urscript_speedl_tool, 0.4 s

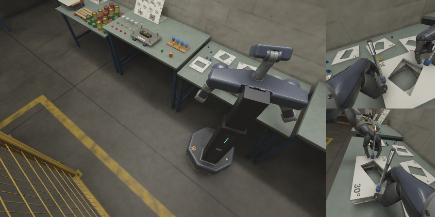R 772 1215 1005, -39 91 -15, -36 0 93, 17, tips 15 24 124, 15 70 125, 7 43 65, -10 43 59, -22 40 53. L 636 1216 1113, 33 91 -26, -62 0 -78, 17, tips 15 -23 124, 15 -69 125, 7 -43 66, -10 -42 59, -22 -40 54. Base. Camera 2105, 0 84 54, 100 0 0

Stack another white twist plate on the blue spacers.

speedl(in_tool([-0.019, 0.000, -0.012, 0.00, 0.00, 0.00]), a=5) # right
rq_move(205) # right
set_thumb([0.000, 0.000, 0.000]) # right
set_index([0.001, -0.002, 0.001]) # right
set_middle([0.000, 0.001, 0.016]) # right
set_ring([0.000, -0.006, 0.014]) # right
set_little([0.002, -0.002, 0.011]) # right
speedl(in_tool([-0.019, 0.001, -0.012, 0.00, 0.00, 0.00]), a=5) # left
rq_move(204) # left
set_thumb([0.000, 0.000, 0.000]) # left
set_index([0.000, 0.000, 0.000]) # left
set_middle([0.000, 0.000, 0.014]) # left
set_ring([0.000, 0.003, 0.013]) # left
set_little([0.002, 0.002, 0.008]) # left
set_base([0.000, 0.000, 0.000])
